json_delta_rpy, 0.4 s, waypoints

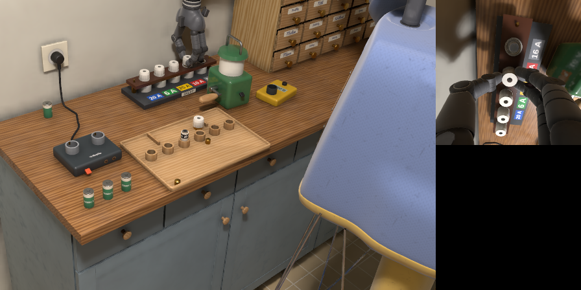R 786 -226 952, 0 1 -100, -98 18 0, 22, tips 0 -23 176, 15 22 178, -15 22 178. Camera -201 1221 1817, 41 -71 -57, -83 -55 9

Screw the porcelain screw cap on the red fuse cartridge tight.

{"arm": {"position": {"x": -1.2, "y": -0.7, "z": 0.4}, "rotation": {"roll": -0.1, "pitch": 0.2, "yaw": -47.3}, "grip": 0.05, "thumb": {"thumb_x": 0.0, "thumb_y": 15.5, "thumb_z": -6.3}, "index": {"index_x": 0.0, "index_y": -13.7, "index_z": -4.1}, "middle": {"middle_x": 0.0, "middle_y": -13.3, "middle_z": -4.5}}}
